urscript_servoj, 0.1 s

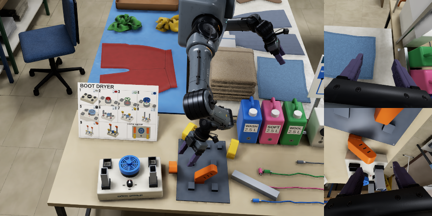R joints 64 79 -128 125 -72 -39 -84, 57 -471 1025, -36 -37 -86, 72 -70 -1, 70. L joints -21 20 1 139 -37 -77 -123, 391 251 1156, 62 6 -79, 8 -100 0, 70. Torso joints 678. Base. Camera 286 -1536 2383, -22 69 -69, 95 31 0
servoj([1.1197, 1.3827, -2.2400, 2.1847, -1.2517, -0.6731, -1.4636]) # right
rq_move(65) # right
servoj([-0.3714, 0.3520, 0.0147, 2.4326, -0.6461, -1.3422, -2.1489]) # left
rq_move(64) # left
set_torso([0.678])
set_base([0.000, 0.000, 0.0000])

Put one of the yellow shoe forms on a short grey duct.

servoj([1.0424, 1.4400, -2.1384, 2.2291, -1.1136, -0.7339, -1.6696]) # right
servoj([-0.3713, 0.3566, 0.0124, 2.4316, -0.6444, -1.3410, -2.1454]) # left
set_base([0.000, 0.000, -0.0004])
